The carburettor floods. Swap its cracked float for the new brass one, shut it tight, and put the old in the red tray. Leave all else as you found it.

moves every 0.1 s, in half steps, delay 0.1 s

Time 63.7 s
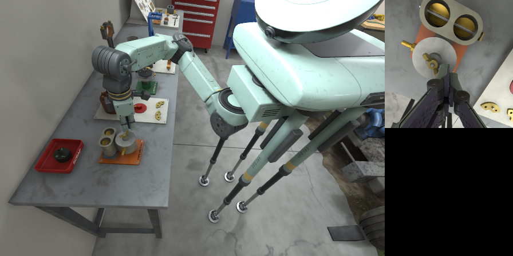C550 R457624352499600500457500590000e495588430

R524500471500488498500
R507500463500488498500
R496500460500488500500
R485500461500488500500
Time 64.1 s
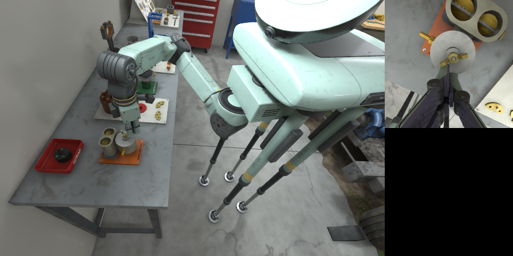C550 R461624345500600500449500586000e492587427

R478500464500488500500
R471500470500488500500
R466502479500488500500
R461502490498488500500
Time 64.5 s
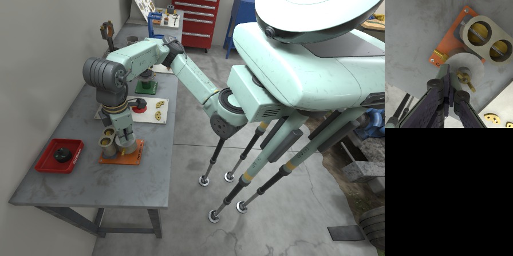C550 R456624338500600501441499581000e486587420

R461500498498488501500
R473500501500492502500
R485500502500496500526
R494500500500498500500
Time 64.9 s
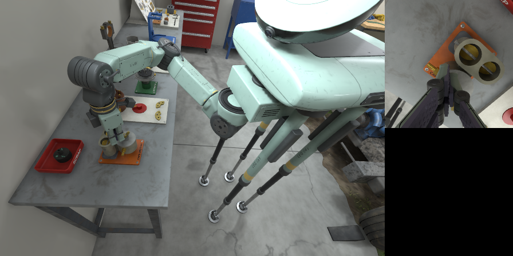C550 R449624338500600500435500576000e482589418

hold
hold
hold
hold
